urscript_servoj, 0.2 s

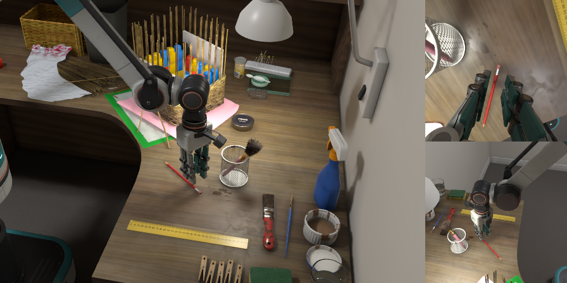R joints -4 58 143 -1 88 44, 722 50 816, 2 -1 -100, -64 -77 -1, 27. Torso joints 147. Camera 905 -893 1661, -11 78 -61, 98 17 4
servoj([-0.0764, 1.0063, 2.4916, -0.0111, 1.5441, 0.7653])
rq_move(198)
set_torso([0.147])

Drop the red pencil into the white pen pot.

servoj([-0.0711, 1.0440, 2.5096, -0.0039, 1.5611, 0.7638])
